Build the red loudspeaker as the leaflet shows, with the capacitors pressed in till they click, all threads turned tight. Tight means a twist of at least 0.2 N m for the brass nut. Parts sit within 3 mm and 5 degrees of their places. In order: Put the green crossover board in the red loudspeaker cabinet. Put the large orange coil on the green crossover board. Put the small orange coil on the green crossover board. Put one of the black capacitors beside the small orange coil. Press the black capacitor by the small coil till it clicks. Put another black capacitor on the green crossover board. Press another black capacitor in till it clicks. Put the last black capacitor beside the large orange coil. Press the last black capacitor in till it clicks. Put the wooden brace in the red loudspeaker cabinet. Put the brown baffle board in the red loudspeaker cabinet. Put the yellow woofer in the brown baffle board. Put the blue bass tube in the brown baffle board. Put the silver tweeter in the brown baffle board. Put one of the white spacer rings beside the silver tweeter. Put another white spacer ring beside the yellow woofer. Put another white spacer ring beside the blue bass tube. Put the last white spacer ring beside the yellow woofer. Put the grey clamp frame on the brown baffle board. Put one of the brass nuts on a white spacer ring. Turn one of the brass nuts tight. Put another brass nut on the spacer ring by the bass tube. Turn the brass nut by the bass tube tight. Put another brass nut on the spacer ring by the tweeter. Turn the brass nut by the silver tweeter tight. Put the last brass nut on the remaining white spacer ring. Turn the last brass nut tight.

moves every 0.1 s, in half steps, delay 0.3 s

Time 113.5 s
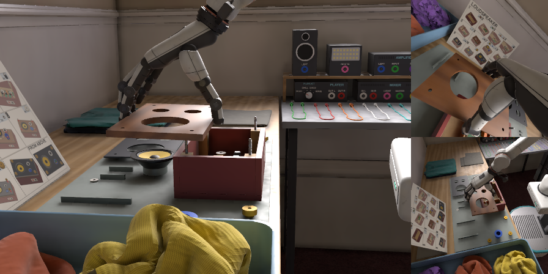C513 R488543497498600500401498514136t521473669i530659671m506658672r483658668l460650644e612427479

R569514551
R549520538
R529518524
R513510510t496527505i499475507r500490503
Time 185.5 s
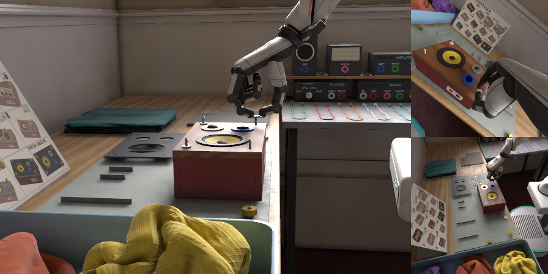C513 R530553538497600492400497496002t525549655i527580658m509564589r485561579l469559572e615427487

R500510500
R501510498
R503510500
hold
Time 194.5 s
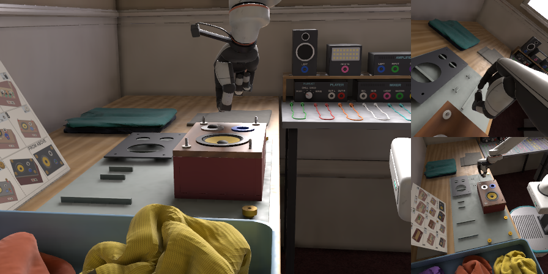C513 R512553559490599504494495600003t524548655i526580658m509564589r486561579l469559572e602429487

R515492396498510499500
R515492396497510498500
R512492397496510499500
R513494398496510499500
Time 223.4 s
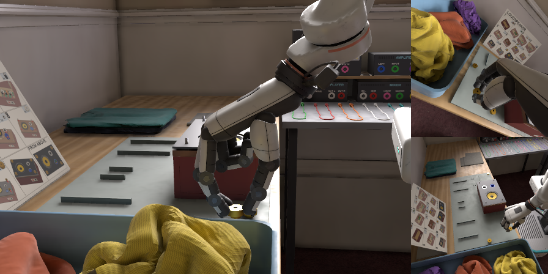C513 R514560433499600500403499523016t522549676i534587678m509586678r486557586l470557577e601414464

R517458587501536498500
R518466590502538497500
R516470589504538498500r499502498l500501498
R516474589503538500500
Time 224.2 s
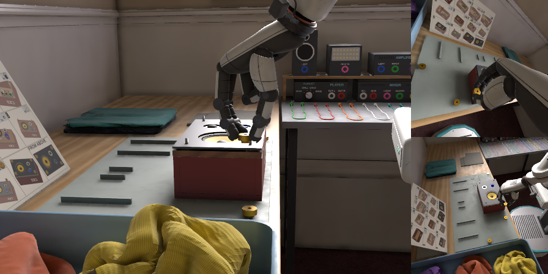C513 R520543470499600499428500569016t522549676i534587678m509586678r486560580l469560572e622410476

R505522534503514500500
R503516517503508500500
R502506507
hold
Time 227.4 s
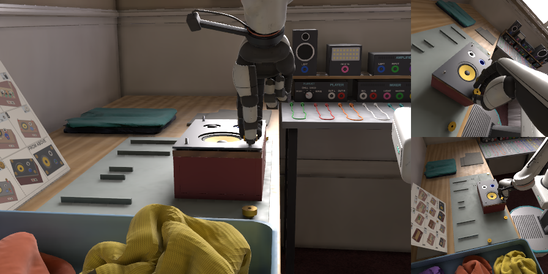C513 R522549482499600500527500596016t521547676i534585677m509584678r486561579l469560572e593415469

R501500506498604499500
R501500506498604499500
R502500504498602499500
R502500504499602502500
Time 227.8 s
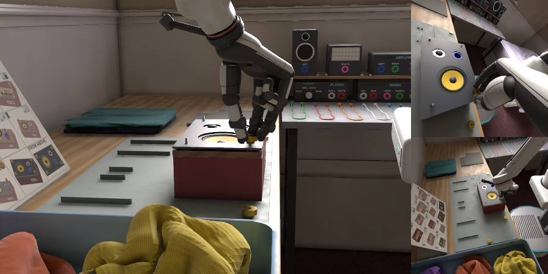C513 R522549482499600500587501549016t520547676i534585677m509585678r486561579l469560572e578422472

R502500504499604502500
R502500504497596500500
R502500504497560500500t503515496
hold
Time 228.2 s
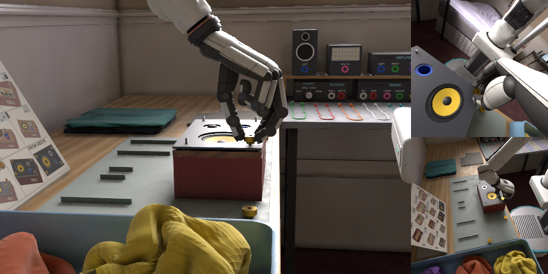C513 R522549483499600501593501464016t520548676i534585677m509585678r486561579l469560572e574425480

hold
R503500502499500502500
hold
Rt502511497i499496498m499494497
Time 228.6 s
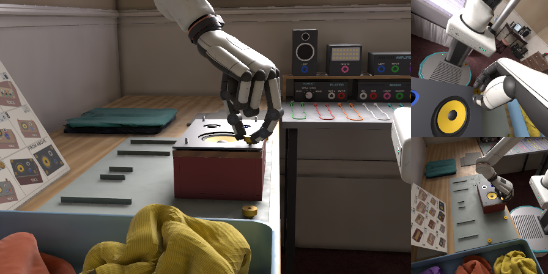C513 R522549483499600500586501449016t521548676i534586678m509585678r486561579l469560572e575425484

R502502501500498500500t501504499i500499499m500498499
R502502501500496500500t500499500i500501500m500501500
R503502502499492502500m501501500
R503504502499480502500t500498500i500502500m500502500
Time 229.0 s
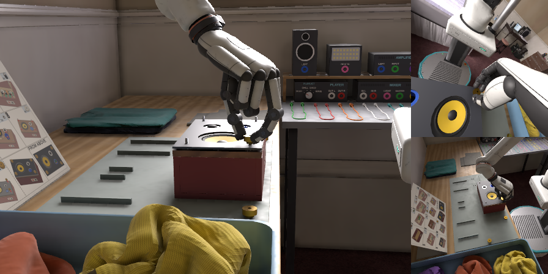C513 R522549483499600500586501449016t521548676i534586677m509585678r486561579l469560572e575425484

R502504501502442501500t500498500i500502500m500502500
R501500498502404501500t500497500i500503500m500503500
R501498498502386501500i500501500m500502500
R501498498503384500500
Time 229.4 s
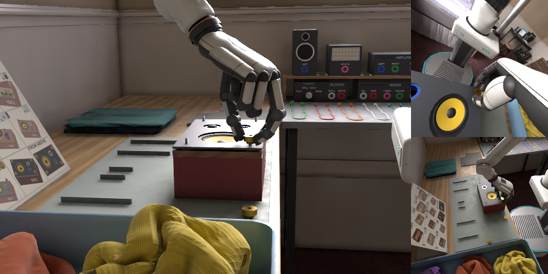C513 R522550483498600499598502479022t521545677i534589677m509589678r486561579l469560572e574425482

R501498498503384500500m500501500r500498505l501498505
R503498500503386500500t500499500i500501501l500498504
R503496500503384500500r500497510l501497508
R504496498503384500500l500499504
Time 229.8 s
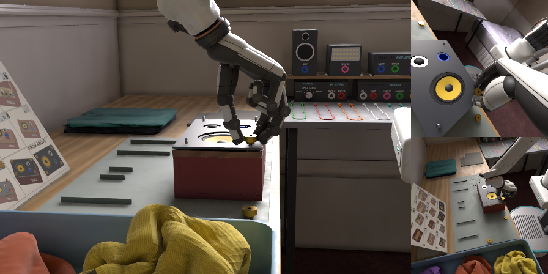C513 R521550483499600498578502562025t521543677i534589677m509591678r486560582l469558574e579422472

R504496498502384501500r500499506
R504498501500384503500r500500503l500500502
R504498501500386503500r500500503
R506498499500394503500r500500503l501500502
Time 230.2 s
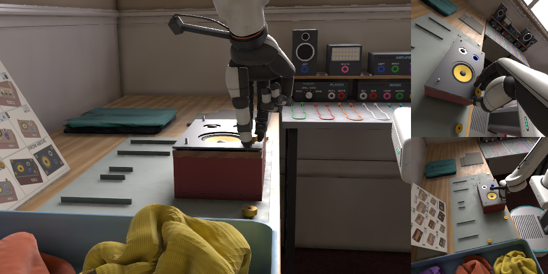C513 R522550482501600499513501599027t521542677i534591678m509591678r486557590l469557579e596415469

R506498499500432503500l501500502
R506498499500474503500l501500502
hold
Rl500499502
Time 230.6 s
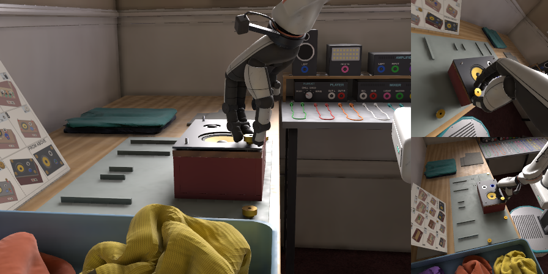C513 R522549482501600500442501582027t521542677i534591678m509591678r486557594l470556582e615410475

R500498503500502500500t501502500i499497500m500497500
R500498503500504500500t501505500i499494500m500494500
R500498500500504500500
R500500500500504500500t500502499i500498499m500499499
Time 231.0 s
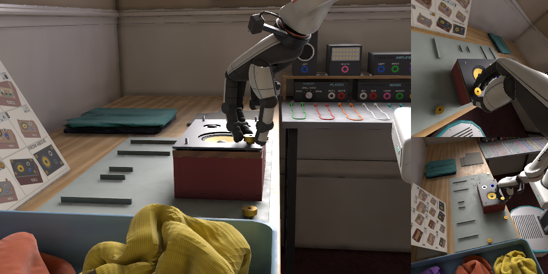C513 R522549482500600500442500581026t521543677i534590678m509590678r486557594l469556584e616410475

R500500500500504500500t501512496i499494497m499495497r500500497l501500498
R500500500500508500500t502522492i498490496m499490495r500500496l501501496
R502498501500518500500t503528490i498487495m499487494r500500496
R500498503500552500500t504535487i497483494m499484493r500500496l501501496
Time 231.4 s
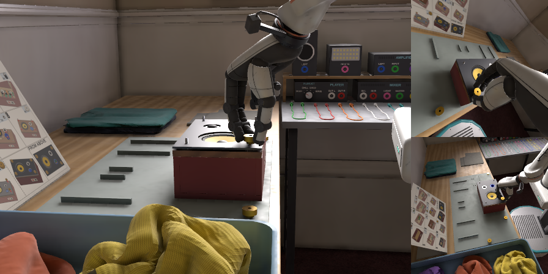C513 R522549482500600500445500583019t521546676i533586678m509587678r486557593l470555584e615410475

R498498503500592500500t504535486i497482494r500500496l501501497
R498498503500612500500r500500496l501501497
R498498503498614499500t505532488i497484495m500488495r500501496l500501497
R499500504498616499500t506528490i498487496m501490496r500501496l500501497
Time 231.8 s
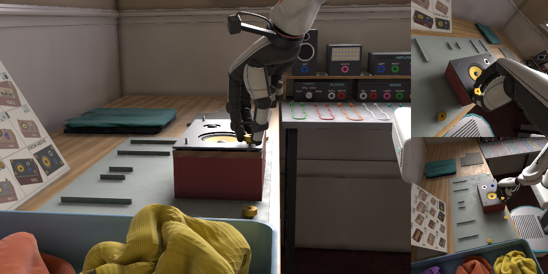C513 R522549482499600500482500598014t520548676i533584677m508583676r486557588l470557579e604412471

R499500504500616497500t506524492i498489496m501491496r499501496l500501497
R499500504498616499500t506519494i498491497m500493497r499501496l500501497
R501500506497614500500t505514496i498494498m500495498l500501497
R501500506497616500500t505512497i498495498m500496499r500502498
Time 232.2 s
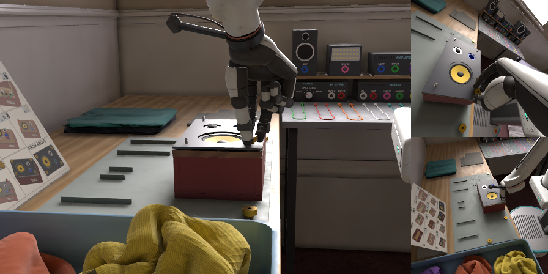C513 R522550482499600500564500577014t519548676i534584678m509584677r486558583l470558575e584420469

R501500506497616500500t505511497m500497499
R501500506497616500500r500502499
R501500506497610500500t504514496i498493497m500495498
R502500504497572500500t504516495i498491497m500494498
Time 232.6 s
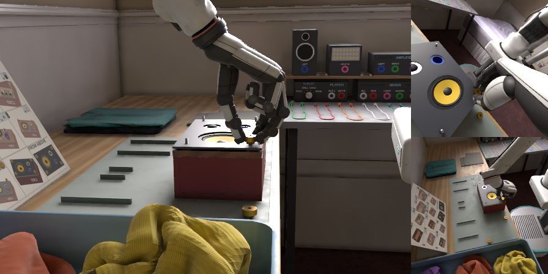C513 R522550483499600501599501489016t520548676i534585678m508585677r486560580l469559572e574425477

R502498504496526502500t504519494i498489496m500493497
Rt504521493i498488496m500491496
R503500502499500502500
hold
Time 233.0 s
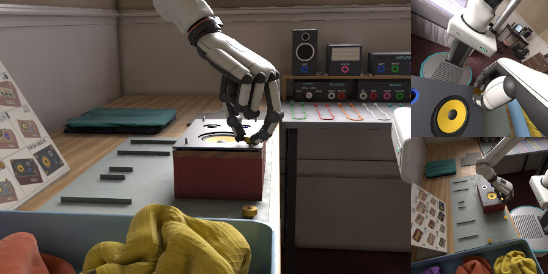C513 R522550483499600500586501449015t521548676i534585677m508585677r486561580l469559572e574425484

Rt503517495i498490497m500493498
R503498502500498500500t501506498i499496499m500497499
R503498502500496500500t500499500i500501500m500501500
R503500502500492500500t500499500i500501500
R502500501502484501500t500499500i500502500m500502500
R502500501502448501500t500498500i500502500m500502500
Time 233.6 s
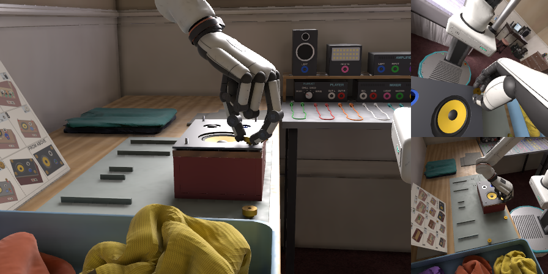C513 R522550483499600500586501450016t521547676i534585678m508585677r486561580l469559572e574425484

R503498500500406500500i500502500
R501498498500386500500
R501498498503384500500
R503498500503384500500i500501500m500501500r500499502l500499502
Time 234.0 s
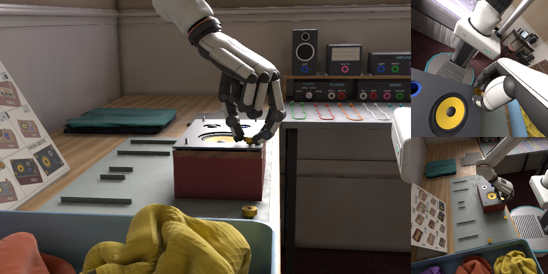C513 R522550483498600499597501476021t521545676i534588678m508588677r486561580l469559572e573425479

R503498500503384500500
R504498498502384501500r500499502l500499502
R504498498502382501500r500500502l501499502
R503496500502384501500r500499502
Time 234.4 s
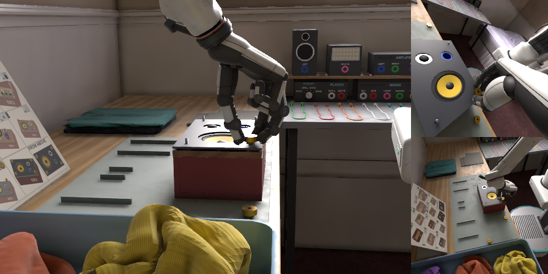C513 R522550483499600498580501560023t521544676i534589678m508589677r486560581l469559573e581421470

R503496500502384501500t500499500r500499503l501500502
R504498501502388501500l500500502
R507498500500392503500r500500502
R508498499500426503500l500499501
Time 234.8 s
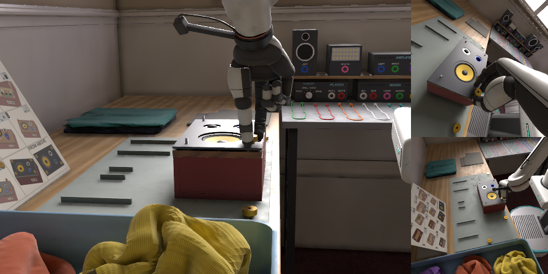C513 R521550482501600499493501600024t521544676i534589678m508589677r486559584l469558576e601413471

Rt500501500
Rm501501500r500499503l501500502
Rt500500501i500501500r500498504l501500502
R500498500500500500500i499499501m501500501r500499507l501499507
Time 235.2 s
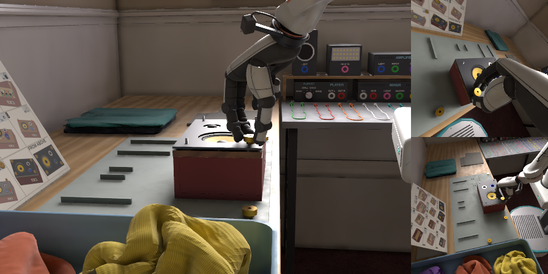C513 R523549482500600500442500582025t521543676i534589678m508589677r486559586l469557577e615410475

R499498502500502500500t500504500i499496500m500497501
Ri500495500m500496501
R502500501499504502500i500498499m500499499
R502500501500506500500t502515496i499494498m500495497r499500498l500500498
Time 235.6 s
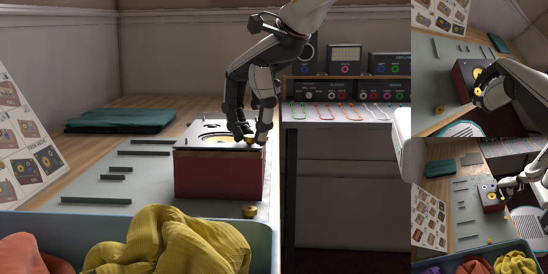C513 R522549482500600500443500582025t521543677i534590678m509590678r486557592l470556582e615410475

R502500501500508500500t503526491i498488496m499490495r500500496l500500496
R500500503500514500500t504532488i497485495m499487494r500500496l501501496
R499498504500548500500t504530489r500500496l501501496
R498498503500590500500i497485495m499487495r500500496l501501497
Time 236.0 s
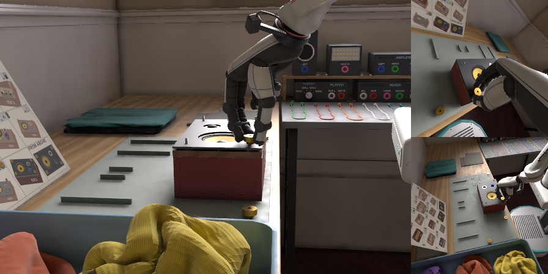C513 R522549482500600500446500584017t521547676i534586678m509587677r486557591l470556583e614410474

R498500503500610500500t503529489i498486495m500489495r500501496l500501497
R498500503500614497500t504528490i498487496m500489496r500501496l500501497
R499500504500616497500t504526491i498489496m500490496r500501496l500501497
R500500503498616499500t505524492r499501496l500501497
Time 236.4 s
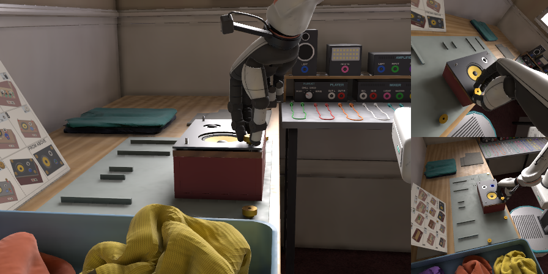C513 R522549482499600500490500599016t520548676i533585677m508586677r486557587l470557578e599413470

R502500504498616499500t505522493i498491497m500491497r499501497l500501497
R502500504498614499500t505521493m500492497r499501497l500501497
R502500504498616499500t504520493i498492497r500502498
R502500504497616500500t504519494
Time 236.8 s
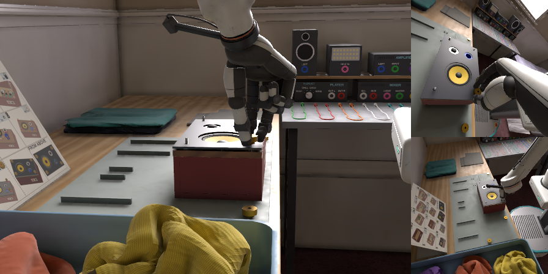C513 R522550482499600500570501571016t520548676i534584677m509586677r486558582l469559575e580421470

R502500504497616500500r500502499
R502500504497614500500t504521493i498490497
R502500504496576502500t504523493i498489497m499491497
R503500502496530502500i498489496m499491496
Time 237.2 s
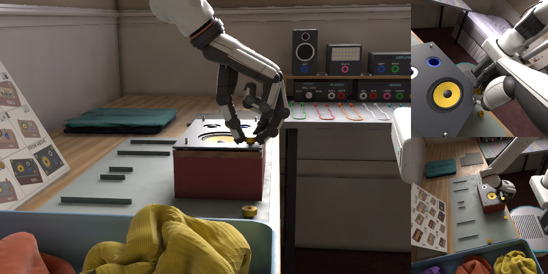C513 R522550483499600501600501492017t520548676i533585677m509586677r486560580l469559572e573426479

R502500501499506502500
Rt504521493i498489496
hold
Rt503518494i498491497m500493497
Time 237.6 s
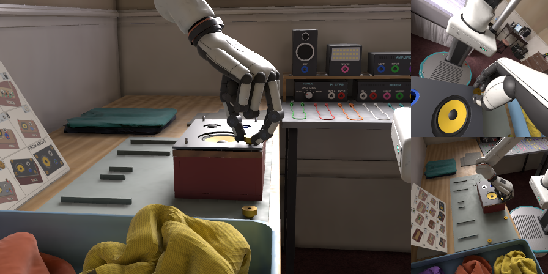C513 R522550483500600500586500449016t520548676i533585678m508586677r486561579l469559572e574425484

R503500500499498502500t501507498i499496499m500497499
R503498500499496502500t500499500i500501500m500501500
R501498498500492500500t500499500i500501500
R501498498500486500500t500499500i500502500m500502500
R503500500500452500500t500499500i500502500m500502500
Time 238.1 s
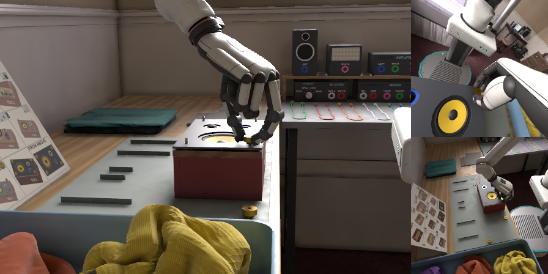C513 R522550483499600500586501449017t520547676i533586678m508587677r486561579l469559572e574425484

R503500500502410501500t500499500
R502500497502390501500m500499500
R501498498503384500500t500498500m500499500r500499501l500499501
R503498500503384500500m501500500r500498503l500499502
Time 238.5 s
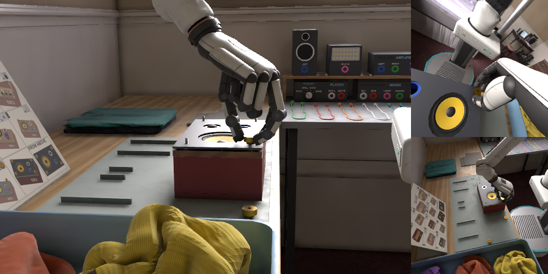C513 R522550483499600499597501475022t520545676i534589678m508589677r486561579l469559572e573425479

R503498500503384500500m500501500r500498503
R503496500503382500500t501499500i500501500r500497504l500499502
R502496501502384501500m500501500r500499508l502496505
R504496501502384501500m501501501r500499508l501498507
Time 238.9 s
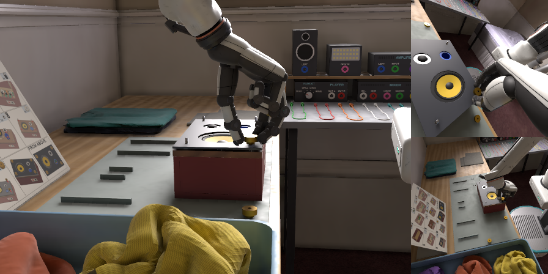C513 R522550482499600498574502567024t520543676i534589678m509589677r486559582l468558574e581421470

R504496501502384501500i500501500l501500505
R503496500502386501500r500500503l500501504
R503498500500390503500r500500503
R506498499500422503500r500500503l500500502
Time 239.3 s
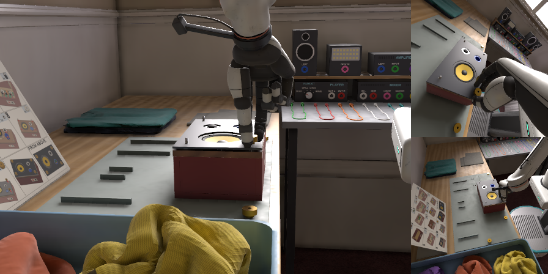C513 R522550482501600499495501600026t521543676i534590678m509590678r486557590l469556580e600413470

R507498500500468503500l501500502
hold
Rl501499501
Rm500499500
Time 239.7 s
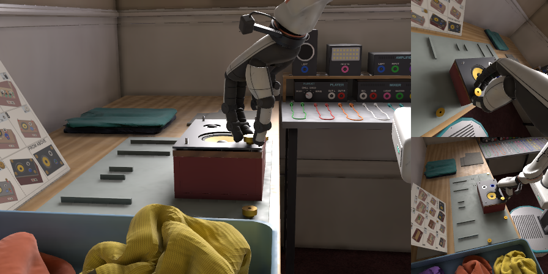C513 R522549482500600500442500581026t521543676i534591678m509590678r486557594l469556583e615410475

R500500500500502500500t500504500i500496500m500495500
R500500500500504500500
R499500502500506500500t500504500i500496500
Rt501504499m500497498r500500499
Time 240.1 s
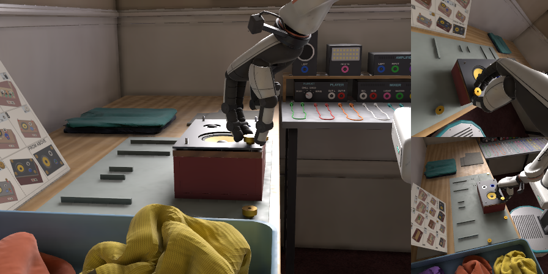C513 R522549482500600500442500582026t521543676i534591678m509590678r486557594l470555584e615410475

R502500501500506500500t502515495i499494498m499492496r500500496l500501497
R502500501500512500500t503523492i498490496m499489495l501500496
R499498502500546500500r500500496l501501496
R499498502500586500500t502522493i498490497m500489496r500500496l501501496
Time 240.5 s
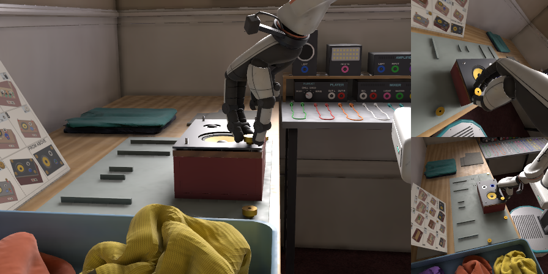C513 R522550482500600500446500584018t521547676i534586678m509586677r486557593l470555583e614410475

R499498502500608500500t502527490i498488496m500488495r500500496
R499498502498616499500t502530489i498487496m499486494r500501496l500501497
R499500502500616497500r500501496l500501497
R500500503500614497500t502527490m499487495r499501496l500501497
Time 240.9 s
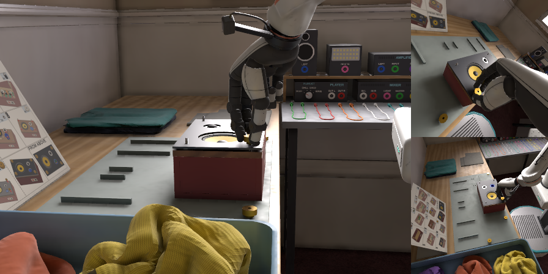C513 R522550482499600500487500599015t522548676i533585677m509585677r486557588l470557579e600413470

R500500503498616499500t501524491i498489496m500488495r499501496l500501497
R502500504497616500500t500522493i498490497m500489496l500501497
R502500504497616500500t500519493i498491497m500490496r500502498
R502500504497614500500t500518494i498492497m500491496r500502498l500501499
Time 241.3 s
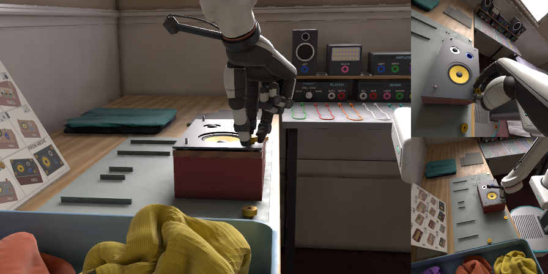C513 R522550482499600500576501565014t522549676i534585677m508585677r486558582l470558574e581421470

R503500502497616500500t500516495i498493498m500492497
R502500501497614500500r499502499
R502500501496580502500
R502498501496532502500t499516495
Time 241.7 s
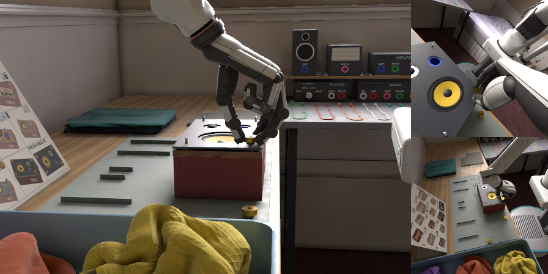C513 R522550483499600501598501482015t522548676i534585677m508585677r486560580l469559572e573425479

hold
R501500498499500502500
hold
R502498501500500500500t498515495m500493497
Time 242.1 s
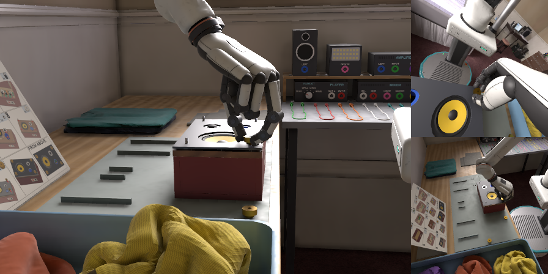C513 R522550483499600500586501449015t522548676i534586678m508585678r485561580l469560572e574425484

hold
hold
hold
hold
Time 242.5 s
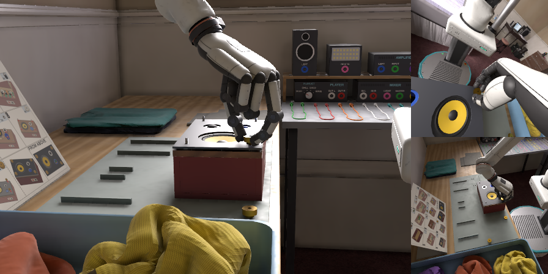C513 R522550483500600500586500448015t522548676i534585678m508585678r485561580l469560572e574425484

R501498498499496502500t499507498i499497499m500496499
R501498498499494502500t500499500i500499500m500499500
R501498498500492500500i500501500m500501500
R501498498500482500500t500499500i500502500m500502500
R501500498502442501500t500499500i500502500m500503500r501500500l499500500
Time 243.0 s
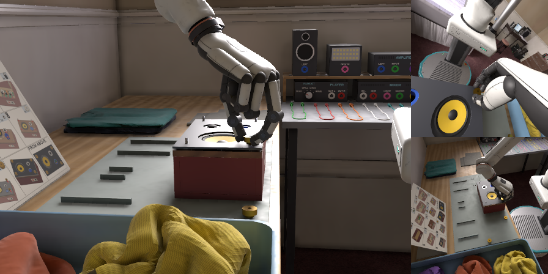C513 R522550483499600499587501450017t522547676i534586678m508585678r485561580l469560572e574425484

R503500500502404501500t500498500i500502500m500503500
R501500498500388500500t500498500
R503498500503384500500
R503498500503384500500r499500500l501500500
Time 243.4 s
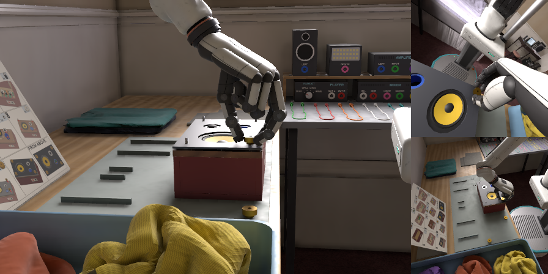C513 R522550483499600499600501500023t522545676i534589678m508589678r486561580l468560572e573425479

R503498500503384500500m500501500r499499502l502498503
R503498500503382500500t500499500r499498506l501499504
R504496501502384501500i500501500r500498505l501497507
R504496501502386501500t500498501r500498509l501499504
